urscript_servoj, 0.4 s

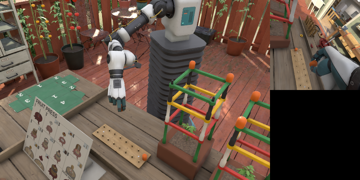R joints 8 61 95 50 -65 19, 474 -549 249, 0 0 -100, 98 -22 0, 14, tips 15 31 124, 24 60 126, 6 61 125, -10 41 57, -22 41 51. Torso joints 399. Base. Camera 1168 -711 869, -76 25 -59, 31 95 0
servoj([0.1481, 1.0621, 1.6543, 0.8727, -1.1300, 0.3240])
rq_move(217)
set_thumb([0.015, 0.031, 0.124])
set_index([0.024, 0.060, 0.126])
set_middle([0.006, 0.061, 0.125])
set_ring([-0.010, 0.041, 0.057])
set_little([-0.022, 0.041, 0.051])
set_torso([0.399])
set_base([0.000, 0.000, 0.0000])

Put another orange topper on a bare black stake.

servoj([0.5410, 0.8170, 1.6539, 0.6791, -1.5394, 0.2446])
rq_move(255)
set_thumb([0.017, 0.048, 0.119])
set_index([0.022, 0.049, 0.122])
set_middle([0.005, 0.054, 0.122])
set_ring([-0.010, 0.043, 0.056])
set_little([-0.021, 0.041, 0.051])
set_base([0.000, 0.000, 0.0001])
